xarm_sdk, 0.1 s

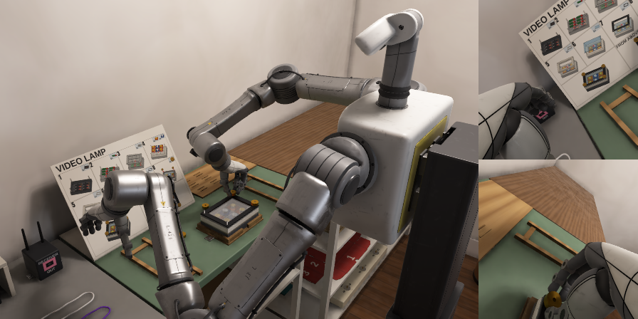R 555 -50 77, 0 -2 -100, -12 -99 2, 16, tips 16 34 134, 26 67 135, 7 65 134, -11 46 61. L 541 440 162, 0 -1 -100, -100 0 0, 104, tips 7 24 126, 25 -126 126, 7 -126 127, -11 -127 123. Base. Camera -246 914 830, 56 -70 -45, -78 -63 1
right.set_servo_cartesian([555.4, -49.6, 77.1, 179.0, 0.0, -6.7])
right.set_gripper_position(132)
right.move_thumb(15.9, 34.1, 133.8)
right.move_index(26.1, 67.4, 135.2)
right.move_middle(6.8, 65.4, 134.1)
right.move_ring(-11.0, 45.9, 60.6)
left.set_servo_cartesian([540.7, 440.0, 162.3, 180.0, -0.3, -90.0])
left.set_gripper_position(850)
left.move_thumb(7.1, 23.7, 126.4)
left.move_index(24.9, -125.6, 126.1)
left.move_middle(6.5, -126.1, 126.7)
left.move_ring(-11.3, -126.8, 123.2)
base.move(0.0, 0.0, 0.0)

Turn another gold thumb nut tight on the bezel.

right.set_servo_cartesian([558.3, -49.6, 76.3, 179.0, -0.5, -37.2])
right.set_gripper_position(13)
right.move_thumb(15.9, 45.3, 130.7)
right.move_index(24.3, 61.1, 133.1)
right.move_middle(6.7, 62.1, 132.8)
right.move_ring(-11.0, 47.0, 60.2)
left.set_servo_cartesian([541.1, 439.8, 162.0, 180.0, -0.3, -90.0])
left.move_thumb(7.2, 23.1, 126.1)
left.move_middle(6.5, -125.5, 127.0)
left.move_ring(-11.2, -126.4, 123.1)
base.move(0.2, 0.0, 0.0)
